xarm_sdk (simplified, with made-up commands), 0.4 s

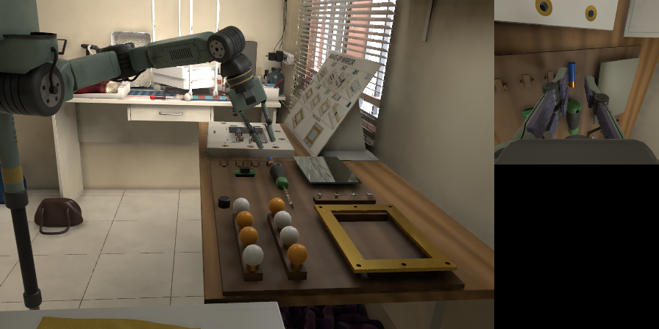R 731 142 81, 42 3 -91, 90 5 42, 23. Base. Camera 612 -876 366, 7 94 -33, 100 -6 5
arm.set_servo_cartesian([731.0, 142.4, 81.5, 154.9, -0.4, 93.4])
arm.set_gripper_position(163)
base.move(0.0, 0.0, 0.0)

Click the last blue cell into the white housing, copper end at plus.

arm.set_servo_cartesian([732.7, 133.1, 56.6, 154.9, 0.0, 93.4])
base.move(-0.1, 0.1, 0.0)
